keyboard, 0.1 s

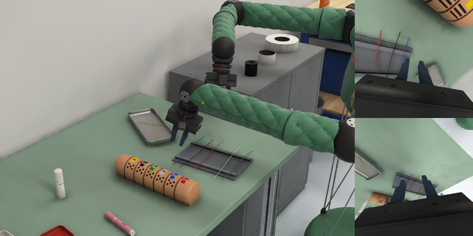R 145 803 1656, -8 93 -35, 99 12 9, 42. L -6 840 1467, -24 95 22, -87 -31 38, 24. Camera 923, 0 46 89, 100 1 0

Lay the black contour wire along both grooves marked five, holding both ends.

R> a6 f10 s15 k2 e7 l1 x9 L> d4 f4 s12 i1 e2 l2
